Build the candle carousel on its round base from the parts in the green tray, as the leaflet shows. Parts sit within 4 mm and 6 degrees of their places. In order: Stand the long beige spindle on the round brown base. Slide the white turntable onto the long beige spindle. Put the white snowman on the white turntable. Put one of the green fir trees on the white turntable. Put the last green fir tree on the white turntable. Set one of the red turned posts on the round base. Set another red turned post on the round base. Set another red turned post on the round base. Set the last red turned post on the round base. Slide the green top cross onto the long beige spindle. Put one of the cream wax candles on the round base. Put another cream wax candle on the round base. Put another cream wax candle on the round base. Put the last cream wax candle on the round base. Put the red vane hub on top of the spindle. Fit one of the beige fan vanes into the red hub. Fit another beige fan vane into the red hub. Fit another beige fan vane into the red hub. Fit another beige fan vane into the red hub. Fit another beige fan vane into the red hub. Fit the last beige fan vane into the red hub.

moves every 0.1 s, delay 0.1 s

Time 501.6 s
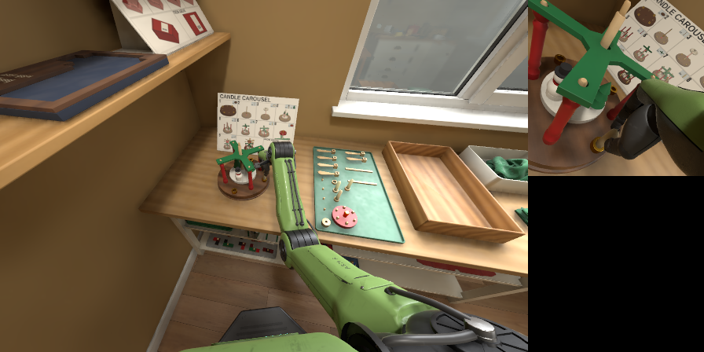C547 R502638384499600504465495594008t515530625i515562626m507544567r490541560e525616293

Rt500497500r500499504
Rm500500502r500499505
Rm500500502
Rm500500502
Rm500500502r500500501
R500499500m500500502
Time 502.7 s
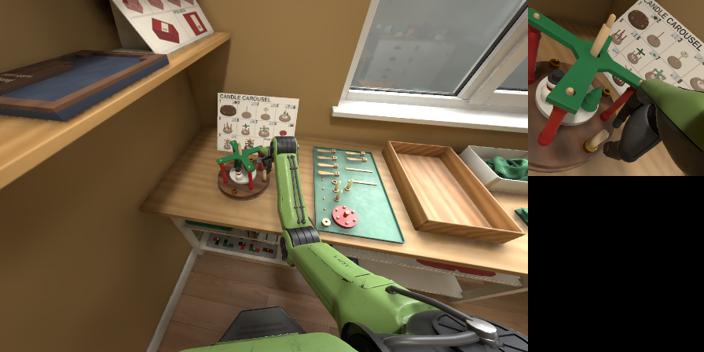C547 R508631383499600504470496595013t515527625i515567626m506544574r490540566e528615295

R551497495499517501500
R556503494499518500500
R557503494499519500500
R556503494499519500500
R555502494499519500500
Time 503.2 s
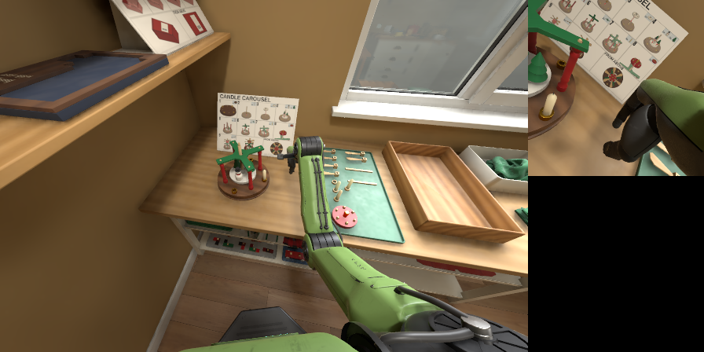C547 R535631381499600503502497600013t515527625i515567626m506544574r490540566e545620292

R555502495499519500500
R554502495499519500500
R553503494499519500500
R553502494499519500500
R553502494499520500500
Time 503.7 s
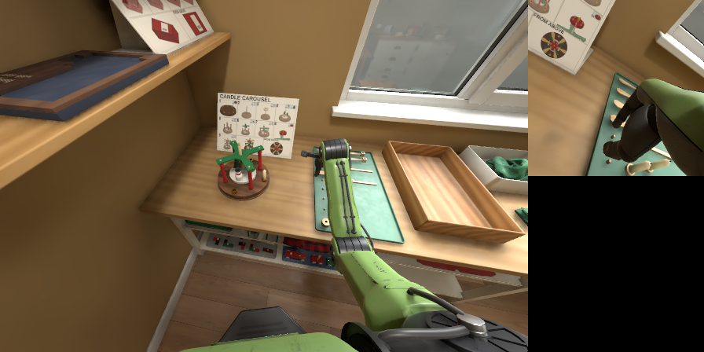C547 R563632378500600502537499593013t515527625i515567626m506544574r490540566e563619290

R550502494499519500500
R543502495499516499500
R534501496499512499500
R519500498
R507499499500502500500
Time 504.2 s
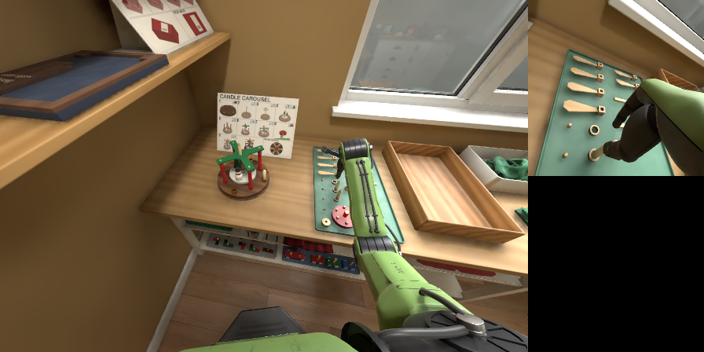C547 R582633376500600500559500581013t515527625i515567626m506544574r490540566e573616289

hold
R500499499500500500500
R500501499
R502507496500501500500
R503513493
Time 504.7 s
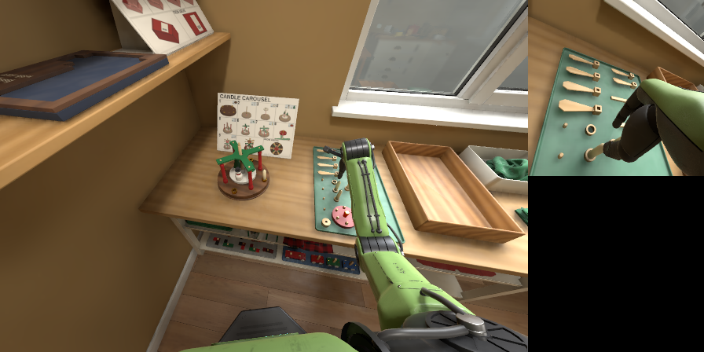C547 R583634375500600500559500580013t515527625i515567626m506544574r490540566e574616288

R502518494
R501522497500499500500
R500523499
R499520500500498500500
R499512500
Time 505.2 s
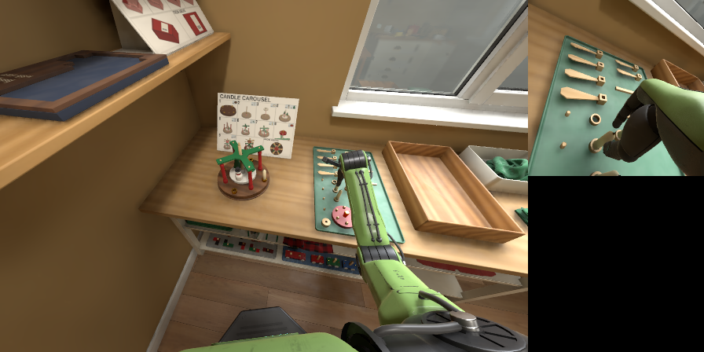C547 R583644374500600500559500581013t515527625i515567626m506544574r490540566e574620283

hold
hold
Rt500506500i501494500
Ri501493500
Rt500506500i501493500
Rt500506500i500493500
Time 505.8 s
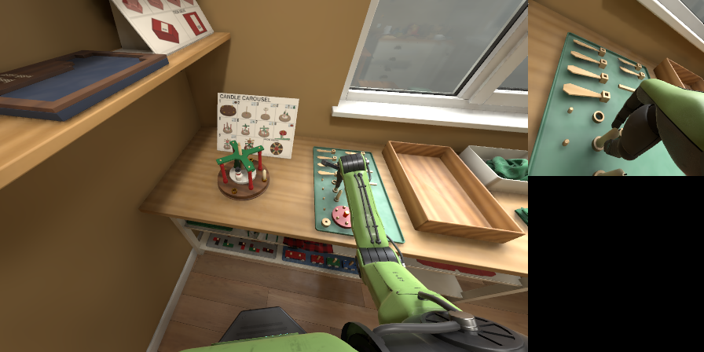C547 R583645374500600500558500581006t515532625i516561626m506544574r490540566e574620283

Rt500506500i500493500
Rt500503499i500495499
Rt500506498i501493497m500500498r500501498
Rt501506497m500500497r500500497
Ri501495498m500500497
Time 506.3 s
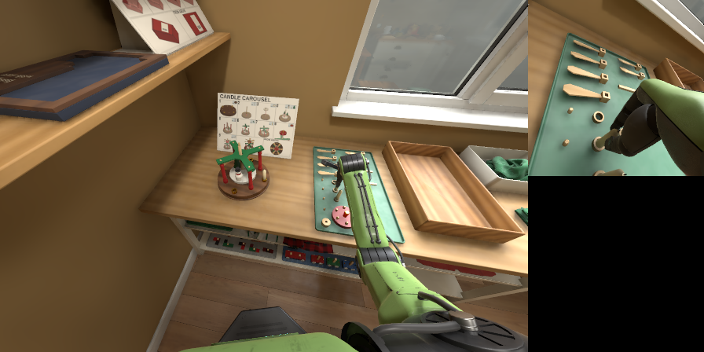C547 R583645374500600500558500581003t515533625i516558626m506544573r490541565e574620283

Rt501506498m500500497r500500497
hold
R500499500m500500497r500501498
R500493500500501500500
R500486500
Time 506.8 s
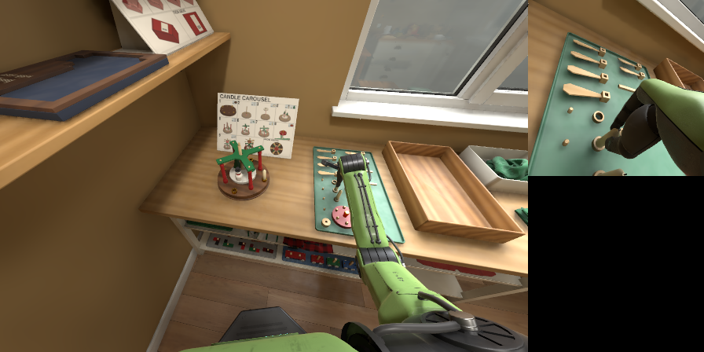C547 R583644374500600500558500581003t515533624i516558626m506544568r490541561e574620283

R499477501500502500500
R499470503500502500500
R495464509500500501500
R490461516500497501500
R488460520500495501500
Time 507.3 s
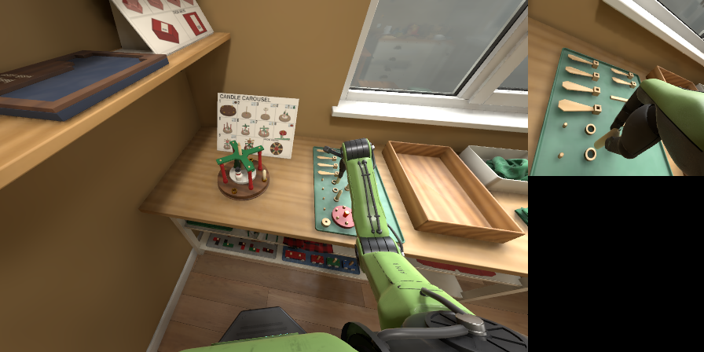C547 R581628377499600501559500581003t515533624i516558626m506544568r490541561e573614291

R488462521500494501500
R490469517500495501500
R492477512500496500500
R496488506
hold
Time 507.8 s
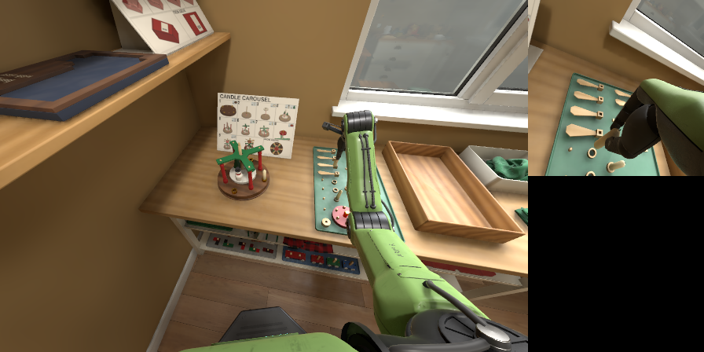C547 R577614385498600500552501585003t515533624i516558626m506544568r490541561e569606302

R500500500500500500500
hold
B500500501
B502500508
B506500522
R498500501 B510500538
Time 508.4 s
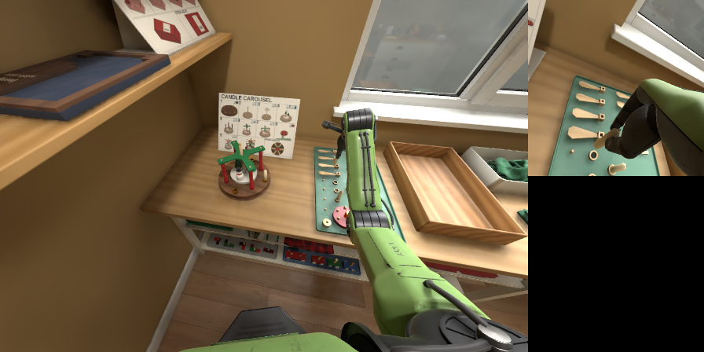C547 R576614385498600501552501585003t515533624i516558626m506544568r490541561e568606302

B514501552
R498500502 B516501562
B518501569
B519501573
R499500500 B520501573
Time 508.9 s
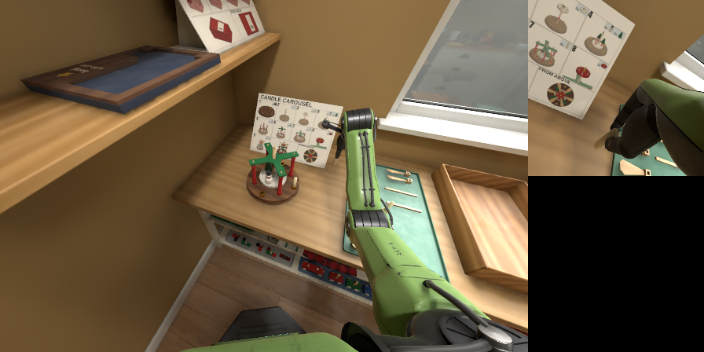C547 R576614385498600500552501586003t515533624i516558626m506544568r490541561e568605302

B519501569
B516501562
R500499499 B513501550
R501498498 B510501536
B506500520
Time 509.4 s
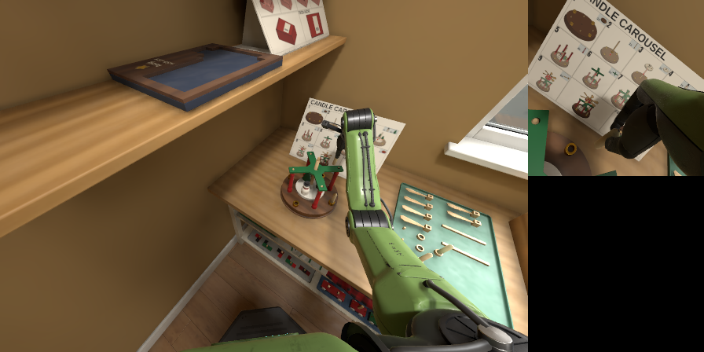C547 R576614385498600500552501586003t515533624i516558626m506544568r490541561e569605302

R501500499
hold
R501499499
hold
hold
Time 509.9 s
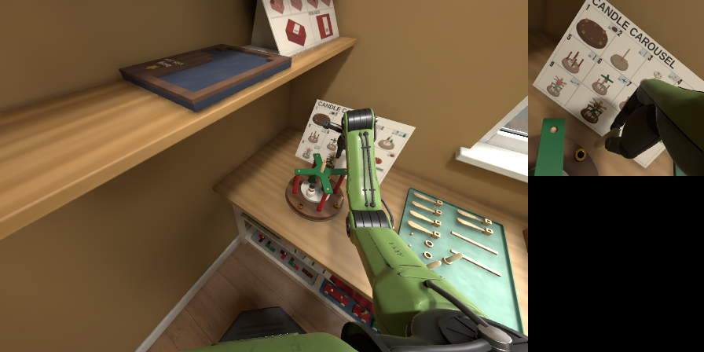C547 R577614385498600500552501585003t515533624i516558626m506544568r490541561e568605302

hold
hold
R499507499500506504500
R498515499499511508500
R498519499498515509500
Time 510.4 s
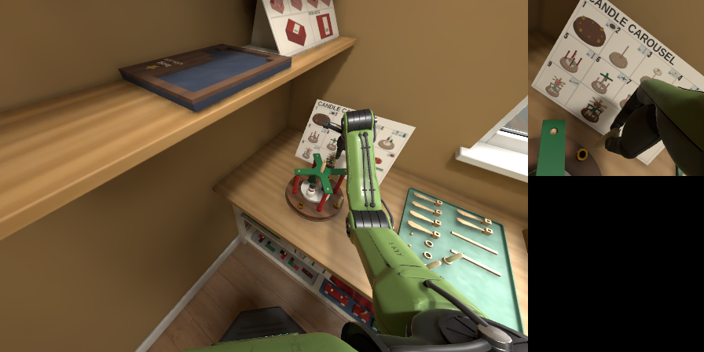C547 R576617385493600500558504581003t515533624i516558626m506544568r490541561e568606301

R499520500498516510500
R500520500498516509500
R501520500498516509500
R502520500497517508500
R502520500497516507500
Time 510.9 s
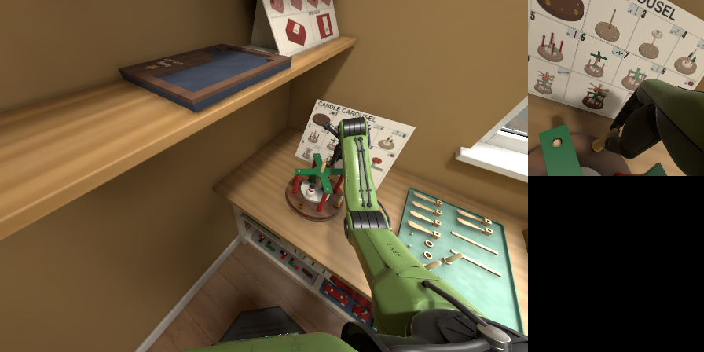C547 R576627385477597500578518560003t515533624i516558626m506544568r490541561e567606302

R502521500498511505500
R501521500499506503500
R500514500
R500505500500501500500
hold
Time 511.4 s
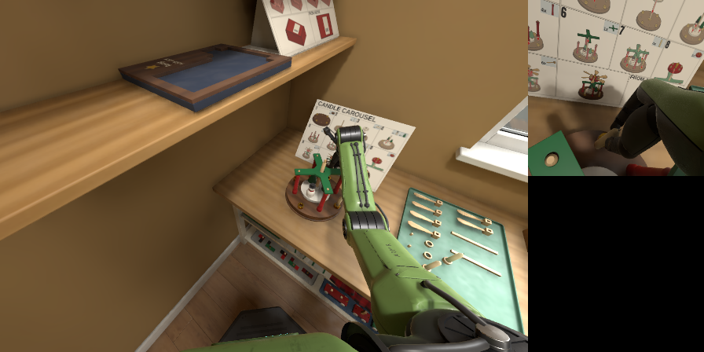C547 R576635385472596501583524550003t515533624i516558626m506544568r490541561e566607301

hold
R500499500502493497500
R499497500503487494500
R499497500504484492500
R499497500504484492500
R499498500503485492500
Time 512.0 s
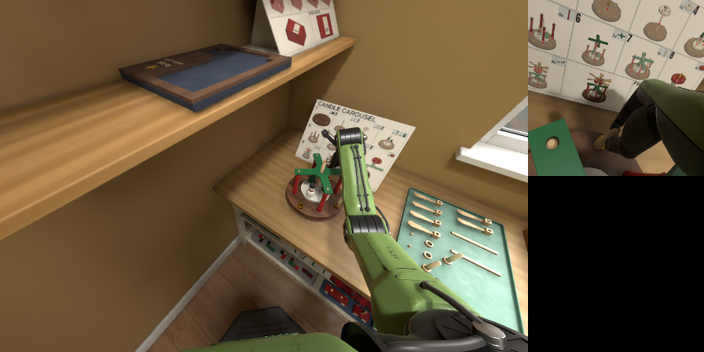C547 R576635385480598501574514565003t515533624i516558626m506544568r490541561e567610298

R498498501502485492500
R498499501502485492500
R498500501502485491500
R498501500501484491500
R498501500500486491500
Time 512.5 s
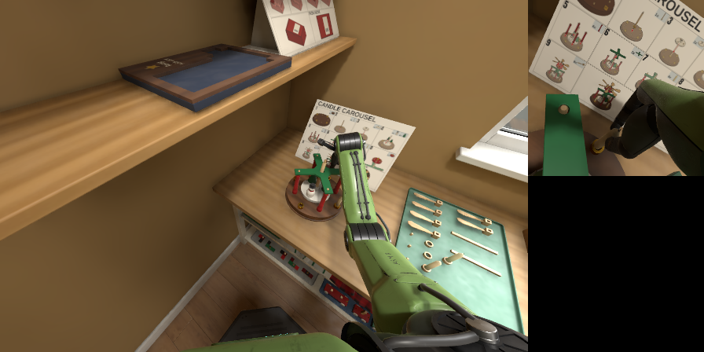C547 R576634385495600502555501584003t515533624i516558626m506544568r490541561e568613295

R498500501500491495500
hold
hold
hold
R499501499501500500500
hold
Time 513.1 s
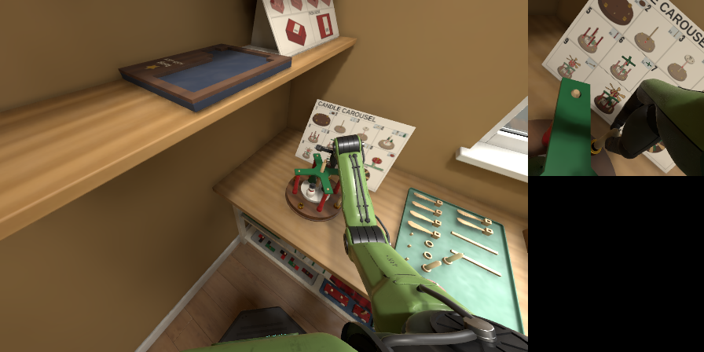C547 R576634386501600501545498589003t515533624i516558626m506544568r490541561e567614294

R499503499
R500504500
R500506500t502505499m500500499r500500499
R500505500
hold
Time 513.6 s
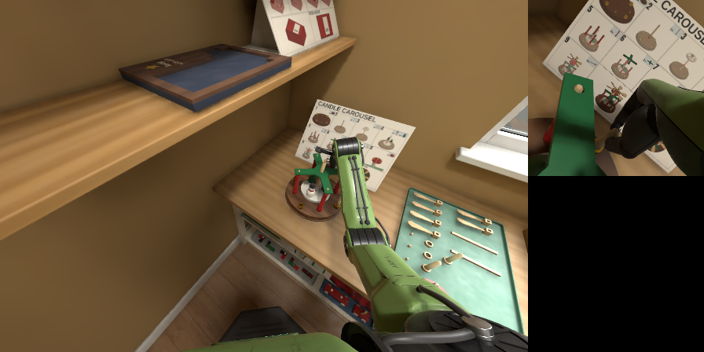C547 R576637385501600502545498589003t515533624i516558626m506544568r490541560e567615293

hold
hold
R500503500
R500506500
R500505499500501501500
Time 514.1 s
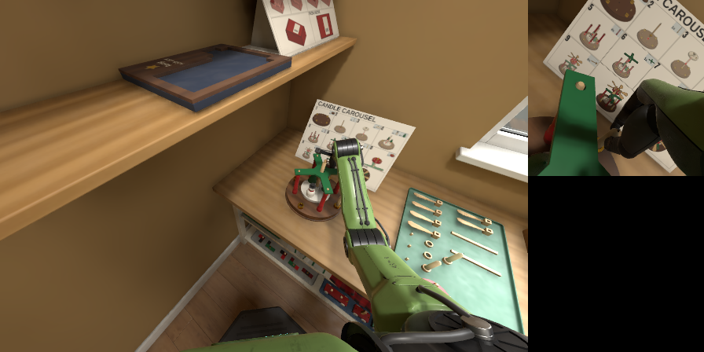C547 R576638385501600502545498589003t516533625i516558626m506544567r490541560e567615293

hold
R500500500
hold
R500500500t500504499i501496499
Rt500501500i500499500
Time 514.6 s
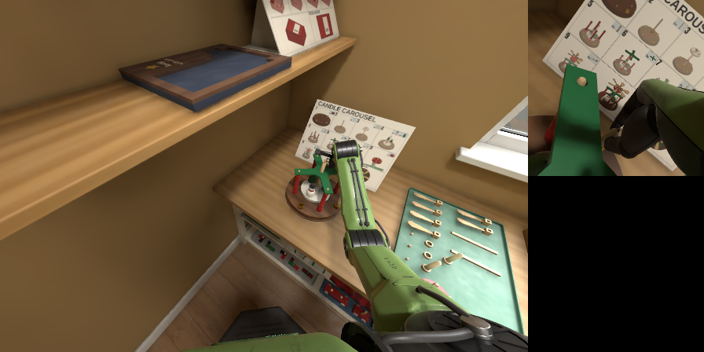C547 R576639385500600502546498589003t516533625i516558626m506544567r490541560e567615292

Rt500499500i500501500
Rt500498500i499502500
Rt500497500i499503500
Rt500496500i499504500
Rt500496500i500507500m500500502r500499503
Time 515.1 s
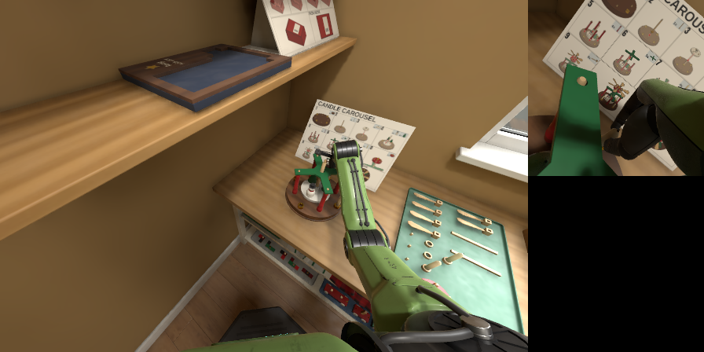C547 R576639385500600502546498589008t516530625i515561626m506544567r490541560e567615292

Rm500499505r500499504
Rr500499505
Ri500501500m500499503
Rt499500500m500500502r500500502
hold
R500499500i499499499m500501502
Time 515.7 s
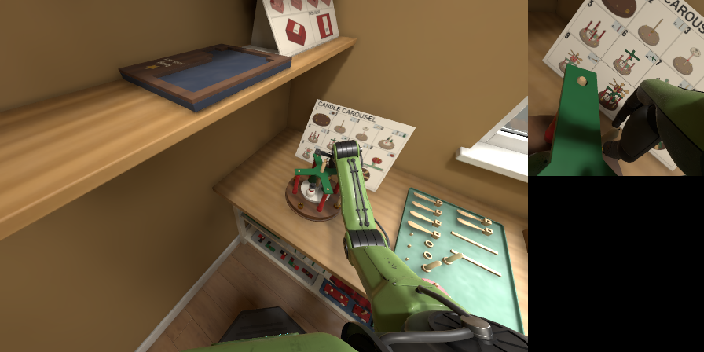C547 R576639385500600502546498589013t515527625i516567626m506543573r490540566e567615292

R500494500
R500488500
R504481500500502500500
R511477501500505500500
R524481502499508500500
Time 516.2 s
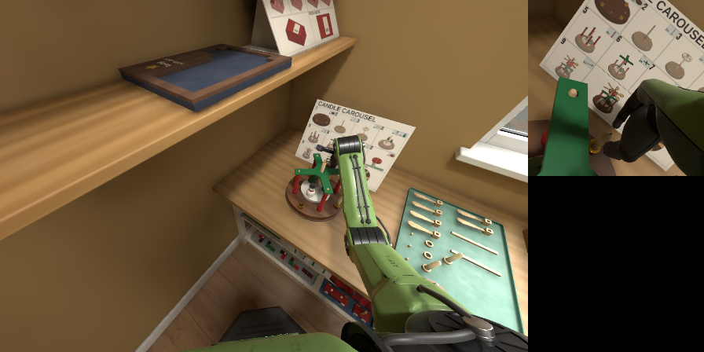C547 R578632385501600502549498587013t515527625i515566625m506544574r490540566e569613295

R534490503498511500500
R533497503499510501500
R526499502499508500500
R514500500
hold
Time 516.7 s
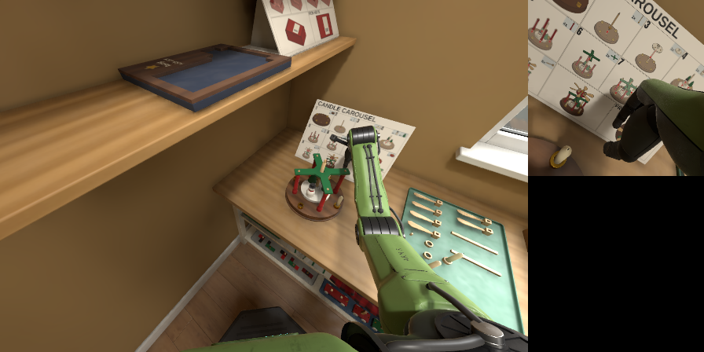C547 R591629387500600500561500579013t515527625i515566625m506544574r490540566e574607298

hold
hold
hold
B493500495
B481500486
B467501474
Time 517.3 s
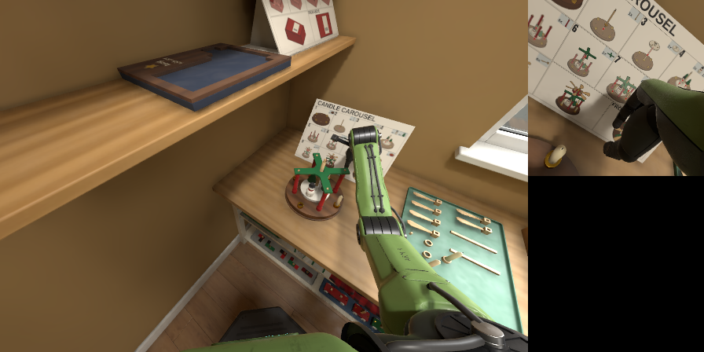C548 R592630386500600499561500579013t515527625i515566625m506544574r490540566e575607296

R502496495501501500500 B455502463
B446502457
B440503454
B437503452
B436503452
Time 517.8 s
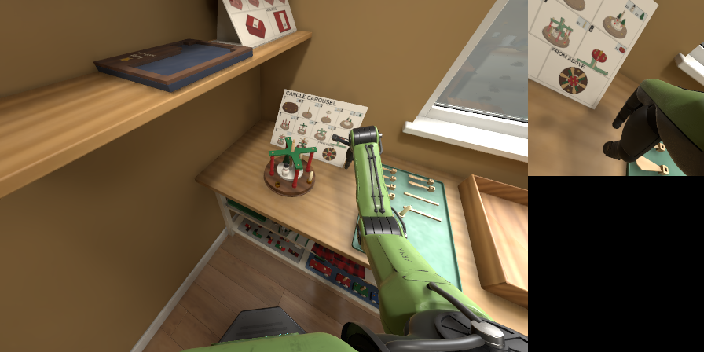C547 R592629386500600500562500579013t515527625i515566625m506544574r490540566e575607297

B440503456
B447502460
B457502468
B469501477
B482501487
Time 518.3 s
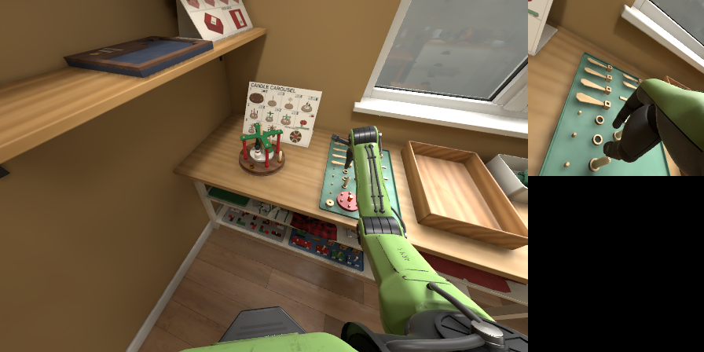C547 R592629387500600501561499579013t515527625i515566625m506544574r490540566e575607298

R498501502
hold
hold
R501500500
R501499499500500500500
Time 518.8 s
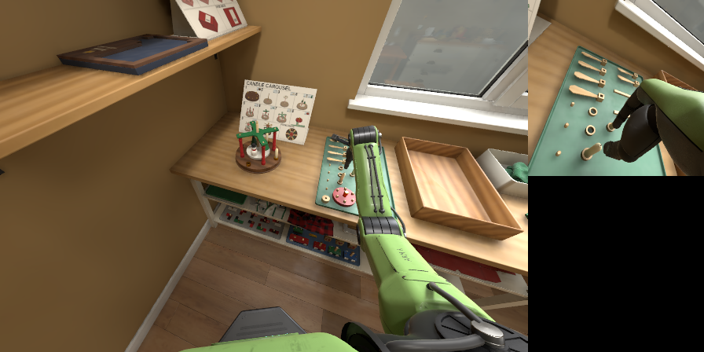C547 R591629386500600500561500579013t515527625i515566625m506544574r490540566e575607297

hold
hold
hold
hold
R500512498
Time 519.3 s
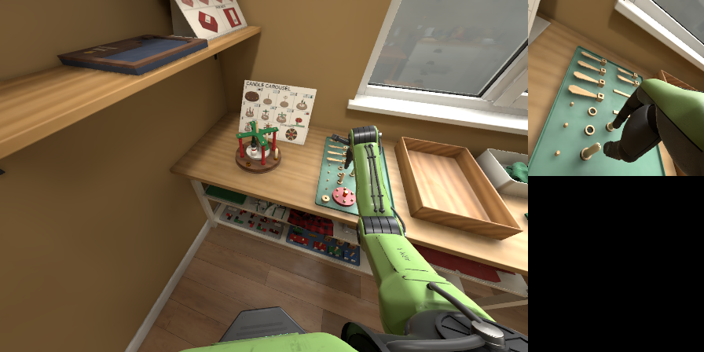C547 R591629387500600500561500579013t515527625i515566625m506544574r490540566e574607298

R500524498
R500531498500499500500
R500527499
R500516499500499500500
R500505500
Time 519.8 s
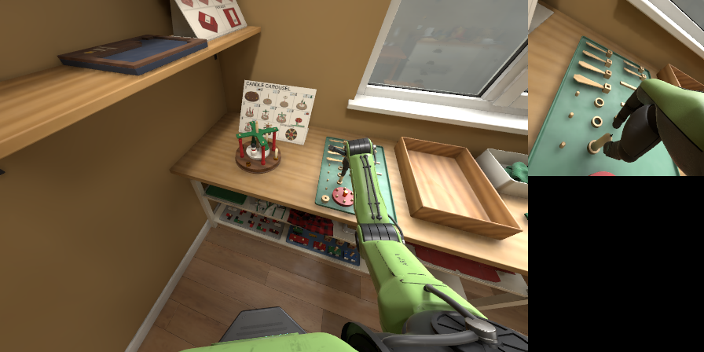C547 R591641386500600500560500580013t515527625i515566625m506544574r490540566e574611294

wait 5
R500499500
hold
hold
hold
R499508500
R499515500500499500500t500505499i500497500
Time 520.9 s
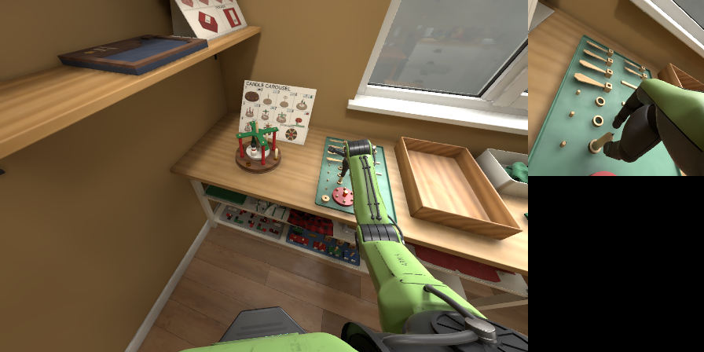C547 R592642386500600500560500580013t515527625i515566625m506544574r490540566e574611294

R499512500t500506499i500496500
R500504500t500506500i500496500
Ri500495500
Rt500503500i500496500
Rt500504500i500495500
